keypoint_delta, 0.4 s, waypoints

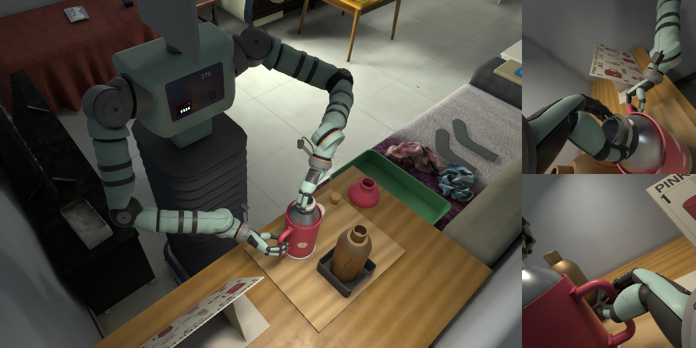R 91 992 589, 93 26 26, 27 0 -96, 5, tips 13 30 105, 18 48 105, 3 48 105. L 146 860 651, 2 100 -2, 43 1 90, 51, tips 13 -7 104, 18 -70 105, 3 -70 105. Base. Camera 1924, 1 75 66, 100 -2 0

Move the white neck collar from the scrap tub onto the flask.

R500500500501500496499500504t500501500m500499500 L501517500493499486506499513t502484498i500509499m500506499 B500500500
